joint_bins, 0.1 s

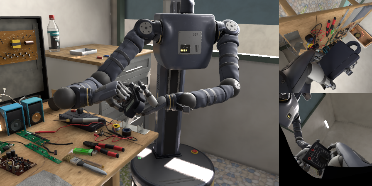R joints 27 43 6 63 128 -109 -75, 473 -362 871, 0 81 -58, 11 58 81, 49, tips 16 7 125, 15 98 123, 6 45 63, -10 43 56, -22 42 51. L joints 41 -11 -66 66 117 -32 94, 418 -352 875, -12 -79 60, 2 60 80, 96, tips 15 10 124, 21 -103 125, 4 -104 125, -13 -104 122, -27 -99 105. Torso joints 575. Camera 1251 -515 1170, -92 22 -32, 22 98 2

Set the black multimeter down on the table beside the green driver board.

130 129 128 125 128 126 128 92 128 128 128 128 128 128 128 128 128 128 128 128 128 128 128 129 131 125 130 134 130 125 255 128 128 128 128 128 128 128 128 128 128 128 128 128 128 128 128
